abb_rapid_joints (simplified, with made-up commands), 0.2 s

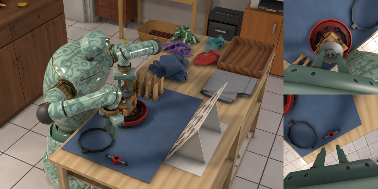R joints 151 60 -105 92 -121 138 -92, 536 -371 191, 0 1 -100, 95 -30 0, 34. L joints 133 5 -73 100 -112 131 -6, 409 -33 186, 0 1 -100, -86 -51 0, 38. Torso joints 117. Base. Camera 1235 -1454 1297, -37 73 -57, 89 46 1
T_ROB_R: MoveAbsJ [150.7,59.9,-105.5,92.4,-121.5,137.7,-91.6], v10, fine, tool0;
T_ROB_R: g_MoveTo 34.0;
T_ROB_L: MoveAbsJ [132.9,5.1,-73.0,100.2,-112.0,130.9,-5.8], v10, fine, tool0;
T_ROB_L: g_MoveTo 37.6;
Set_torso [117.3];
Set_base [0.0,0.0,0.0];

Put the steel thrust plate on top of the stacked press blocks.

T_ROB_R: MoveAbsJ [150.7,59.9,-105.5,92.5,-121.5,137.7,-91.6], v10, fine, tool0;
T_ROB_L: MoveAbsJ [132.1,5.2,-73.1,101.1,-112.3,130.2,-4.8], v40, fine, tool0;
T_ROB_L: g_MoveTo 26.9;
Set_base [0.2,0.0,0.0];
